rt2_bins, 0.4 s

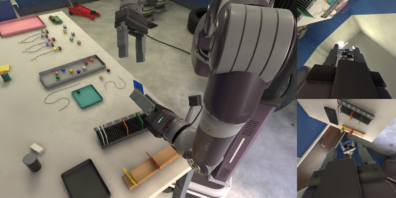R 293 288 240, -27 68 -68, -38 -73 -57, 66. L 231 380 172, 86 -51 7, 29 60 75, 50. Camera 85 765 559, 23 -69 -69, -94 -33 2

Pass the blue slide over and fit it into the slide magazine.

0 125 135 121 134 132 125 76 145 118 135 91 130 99 137
